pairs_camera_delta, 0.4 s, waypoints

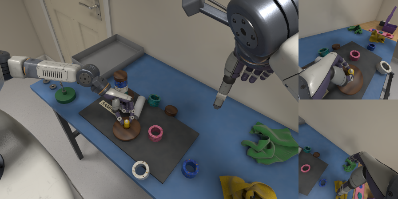R 171 -26 398, -5 67 74, 63 -55 54, 96, tips 15 -12 123, 21 106 124, 4 106 125, -13 107 122, -28 104 102. L -89 81 739, 16 97 15, -93 20 -31, 7, tips 15 -31 124, 16 -61 125, 7 -45 63, -10 -42 56, -22 -42 51. Camera 675, 5 -67 -74

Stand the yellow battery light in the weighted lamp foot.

R: position x=+0 y=+0 z=+0 | L: position x=+0 y=+4 z=+5 grip=-7 thumb thumb_x=+2 thumb_y=-19 thumb_z=-6 index index_x=+3 index_y=+18 index_z=-7 middle middle_x=+0 middle_y=+0 middle_z=+0 ring ring_x=+0 ring_y=+0 ring_z=+0 little little_x=+1 little_y=+0 little_z=+0
